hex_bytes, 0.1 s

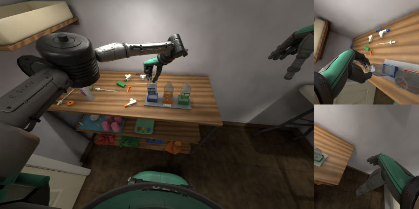R 396 188 310, 0 100 0, 28 0 96, 96, tips 15 -12 123, 21 106 124, 4 106 125, -13 107 122, -28 104 102. L -34 363 468, -25 95 -21, 65 0 -76, 18, tips 16 -29 124, 23 -63 125, 6 -62 126, -10 -43 56, -22 -42 51. Base. Camera 544, -1 78 62, 100 1 0

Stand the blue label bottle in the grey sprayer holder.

8008008008008008000008008008008008008008008008008008008008008008008187FD833800800800F68800800800800800800800800800800800800800800800800800800
